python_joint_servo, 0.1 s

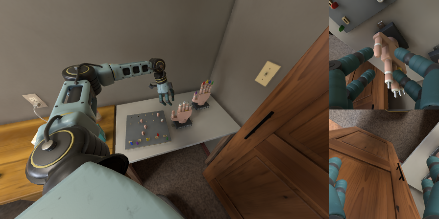R joints 160 25 -126 69 -34 115 126, 397 -189 605, 0 0 -100, 0 100 0, 112, tips 19 -66 131, 19 66 131, -19 66 131, -19 -66 131. L joints 97 68 -102 87 -72 74 35, 518 346 212, 10 -30 -95, 95 32 0, 27, tips 19 21 131, 19 -22 131, -19 -21 131, -19 21 131. Torso joints 709. Base. Head 39 46. Camera 116 52 651, 54 44 -72, 63 -78 0
right.servo_j([2.800, 0.445, -2.191, 1.206, -0.597, 2.014, 2.202])
right.gripper.move(0.112)
right.move_thumb(0.019, -0.066, 0.131)
right.move_index(0.019, 0.066, 0.131)
right.move_middle(-0.019, 0.066, 0.131)
right.move_ring(-0.019, -0.066, 0.131)
left.servo_j([1.697, 1.190, -1.777, 1.523, -1.261, 1.292, 0.602])
left.gripper.move(0.027)
left.move_thumb(0.019, 0.021, 0.131)
left.move_index(0.019, -0.022, 0.131)
left.move_middle(-0.019, -0.021, 0.131)
left.move_ring(-0.019, 0.021, 0.131)
torso.move(0.709)
base.move(0.000, 0.000, 0.000)
head.move(0.682, 0.794)

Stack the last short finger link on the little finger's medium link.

left.servo_j([1.615, 1.233, -1.793, 1.510, -1.248, 1.254, 0.393])
left.move_index(0.019, -0.022, 0.130)
left.move_ring(-0.019, 0.021, 0.130)
head.move(0.679, 0.794)
